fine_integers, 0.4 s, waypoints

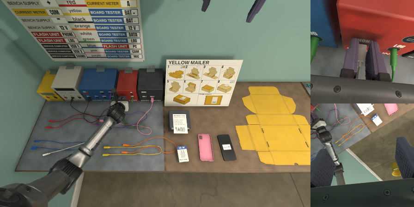R 613 25 643, 0 0 -100, 0 -100 0, 94. L 536 402 64, 77 36 -53, 42 -91 0, 15. Base. Camera 219 28 823, 43 21 -88, 43 -90 0
61340,2490,64301,-31413,0,-4,9400,53573,40190,6421,-25202,-5598,-13935,1475,0,0,0

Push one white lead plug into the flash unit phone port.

61316,2495,64258,-31413,4,5,9400,53388,40112,6524,-25192,-5608,-13950,2675,-2,2,1
